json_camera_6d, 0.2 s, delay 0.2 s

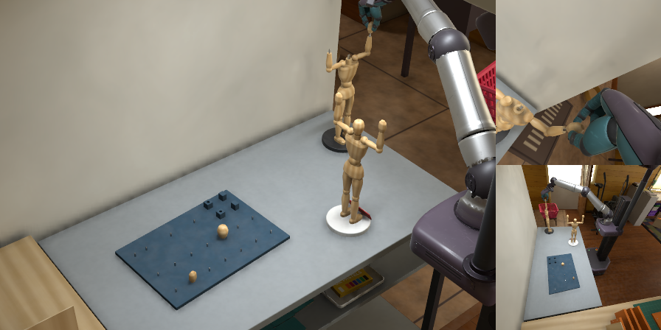R 380 -429 2387, 14 70 70, -63 -48 61, 3, tips 15 34 124, 16 60 125, 7 45 63, -10 43 56, -22 41 51. Base. Camera 1517, 0 -79 -61
{"arm": {"position": [0.380, -0.429, 2.387], "rotation": [-0.760, 0.528, -0.378, -0.635, -0.480, 0.606], "gripper": 0.003, "thumb": [0.015, 0.034, 0.124], "index": [0.016, 0.060, 0.125], "middle": [0.007, 0.045, 0.063], "ring": [-0.010, 0.043, 0.056], "little": [-0.022, 0.041, 0.051]}, "base": [0.000, 0.000, 0.000]}

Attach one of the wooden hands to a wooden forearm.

{"arm": {"position": [0.379, -0.420, 2.393], "rotation": [-0.760, 0.528, -0.378, -0.635, -0.480, 0.606], "gripper": 0.000, "thumb": [0.017, 0.047, 0.120], "index": [0.018, 0.047, 0.120], "middle": [0.007, 0.045, 0.063], "ring": [-0.010, 0.043, 0.056], "little": [-0.021, 0.041, 0.051]}, "base": [0.000, 0.000, 0.000]}
